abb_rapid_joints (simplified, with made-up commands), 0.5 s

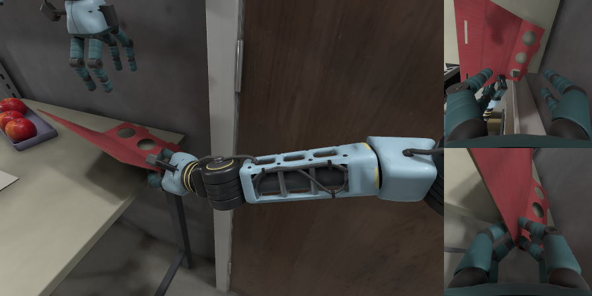R joints 104 9 -108 101 29 -30 134, 492 203 23, 50 76 -42, 79 -21 57, 0, tips 19 -6 130, 19 5 130, -19 6 130, -19 -5 130. L joints 130 28 -111 43 -64 109 9, 563 294 219, 9 -3 -100, 99 -9 9, 79, tips 19 48 131, 19 -48 131, -19 -48 131, -19 48 131. Torso joints 460. Base. Head 7 37. Camera 139 11 373, 79 9 -61, 12 -99 0
T_ROB_R: MoveAbsJ [103.7,9.4,-108.2,100.8,29.3,-29.8,134.0], v10, fine, tool0;
T_ROB_R: g_MoveTo 0.0;
T_ROB_R: Set_thumb [18.6,-5.8,130.5];
T_ROB_R: Set_index [18.6,5.4,129.5];
T_ROB_R: Set_middle [-18.6,6.4,130.1];
T_ROB_R: Set_ring [-18.6,-5.2,130.0];
T_ROB_L: MoveAbsJ [130.1,28.0,-111.3,43.4,-64.4,109.0,9.3], v10, fine, tool0;
T_ROB_L: g_MoveTo 79.2;
T_ROB_L: Set_thumb [18.7,47.6,131.1];
T_ROB_L: Set_index [18.6,-47.8,130.8];
T_ROB_L: Set_middle [-18.6,-47.8,130.9];
T_ROB_L: Set_ring [-18.6,47.8,131.0];
Set_torso [459.5];
Set_base [0.0,0.0,0.0];
Set_head [6.9,37.4];

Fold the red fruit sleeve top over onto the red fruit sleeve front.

T_ROB_R: MoveAbsJ [131.5,-5.8,-135.8,93.5,75.8,18.5,157.8], v300, fine, tool0;
T_ROB_R: Set_thumb [18.6,20.8,112.4];
T_ROB_R: Set_index [18.6,-28.1,104.1];
T_ROB_R: Set_middle [-18.6,-29.8,101.9];
T_ROB_R: Set_ring [-18.6,29.1,102.7];
T_ROB_L: MoveAbsJ [131.3,27.4,-110.6,40.9,-65.3,111.1,-2.6], v50, fine, tool0;
T_ROB_L: g_MoveTo 79.8;
T_ROB_L: Set_thumb [18.7,47.9,131.1];
T_ROB_L: Set_index [18.6,-48.2,130.7];
T_ROB_L: Set_middle [-18.6,-48.2,130.8];
T_ROB_L: Set_ring [-18.6,48.2,131.0];
Set_base [-0.1,0.1,0.0];
